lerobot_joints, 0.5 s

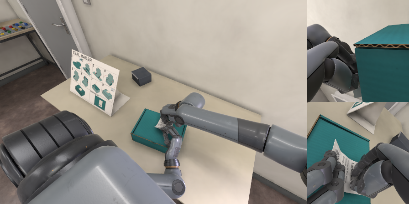R joints 82 8 -96 81 82 -35 1, 437 246 908, 0 -8 -100, 0 100 -8, 8, tips 17 34 123, 25 59 125, 6 59 125, -14 60 121. L joints -15 22 -53 113 78 94 -137, 381 217 926, 34 92 -18, -75 15 -64, 0, tips 16 -39 123, 24 -52 125, 6 -54 124, -13 -47 121. Torso joints 746. Base. Head 42 49. Camera 108 52 1498, 49 44 -76, 67 -74 0
{"right_j1.pos": 82.0, "right_j2.pos": 7.9, "right_j3.pos": -95.7, "right_j4.pos": 80.8, "right_j5.pos": 81.7, "right_j6.pos": -35.0, "right_j7.pos": 1.3, "right_grip.pos": 8, "right_thumb_x.pos": 17.2, "right_thumb_y.pos": 34.4, "right_thumb_z.pos": 123.2, "right_index_x.pos": 24.6, "right_index_y.pos": 58.8, "right_index_z.pos": 124.7, "right_middle_x.pos": 5.6, "right_middle_y.pos": 58.8, "right_middle_z.pos": 124.5, "right_ring_x.pos": -13.7, "right_ring_y.pos": 59.8, "right_ring_z.pos": 121.1, "left_j1.pos": -15.1, "left_j2.pos": 22.5, "left_j3.pos": -52.5, "left_j4.pos": 113.2, "left_j5.pos": 78.2, "left_j6.pos": 94.1, "left_j7.pos": -137.1, "left_grip.pos": 0, "left_thumb_x.pos": 16.5, "left_thumb_y.pos": -39.0, "left_thumb_z.pos": 123.2, "left_index_x.pos": 23.9, "left_index_y.pos": -51.7, "left_index_z.pos": 124.6, "left_middle_x.pos": 5.6, "left_middle_y.pos": -53.6, "left_middle_z.pos": 123.9, "left_ring_x.pos": -12.5, "left_ring_y.pos": -46.6, "left_ring_z.pos": 120.6, "t1.pos": 746.5, "forward.pos": 0.0, "left.pos": 0.0, "turn_left.pos": 0.0, "pan.pos": 41.9, "tilt.pos": 49.1}

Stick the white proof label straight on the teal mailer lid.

{"right_j1.pos": 82.1, "right_j2.pos": 7.6, "right_j3.pos": -96.2, "right_j4.pos": 80.3, "right_j5.pos": 81.9, "right_j6.pos": -34.5, "right_j7.pos": 1.2, "right_grip.pos": 9, "right_thumb_x.pos": 17.0, "right_thumb_y.pos": 33.3, "right_thumb_z.pos": 123.5, "right_index_x.pos": 24.3, "right_index_y.pos": 59.1, "right_index_z.pos": 124.9, "right_middle_x.pos": 5.6, "right_middle_y.pos": 59.0, "right_middle_z.pos": 124.6, "right_ring_x.pos": -14.1, "right_ring_y.pos": 59.7, "right_ring_z.pos": 121.2, "left_j1.pos": -15.1, "left_j2.pos": 22.5, "left_j3.pos": -52.5, "left_j4.pos": 113.4, "left_j5.pos": 78.1, "left_j6.pos": 94.1, "left_j7.pos": -137.2, "left_grip.pos": 0, "left_thumb_x.pos": 17.3, "left_thumb_y.pos": -42.4, "left_thumb_z.pos": 122.2, "left_index_x.pos": 23.9, "left_index_y.pos": -49.0, "left_index_z.pos": 123.8, "left_middle_x.pos": 5.6, "left_middle_y.pos": -52.2, "left_middle_z.pos": 123.2, "left_ring_x.pos": -12.6, "left_ring_y.pos": -46.5, "left_ring_z.pos": 120.6, "t1.pos": 745.9, "forward.pos": 0.0, "left.pos": 0.0, "turn_left.pos": 0.0, "pan.pos": 41.9, "tilt.pos": 49.1}
